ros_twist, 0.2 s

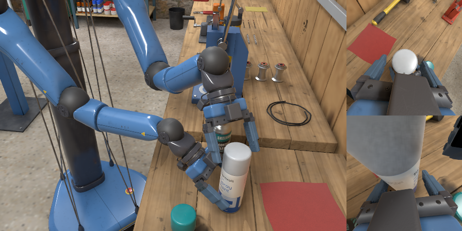R 754 118 935, 79 30 -53, 36 -93 0, 94. L 747 120 1066, 62 -17 -77, -27 -96 0, 94. Camera 1070 -318 1555, -64 49 -59, 61 79 0

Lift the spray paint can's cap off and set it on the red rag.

right_twist: {linear: {x: 0.000, y: 0.000, z: 0.000}, angular: {x: 0.00, y: 0.00, z: 0.00}}
right_gripper: {position: 0.094}
left_twist: {linear: {x: 0.056, y: -0.015, z: -0.072}, angular: {x: 0.00, y: 0.00, z: 0.00}}
left_gripper: {position: 0.094}
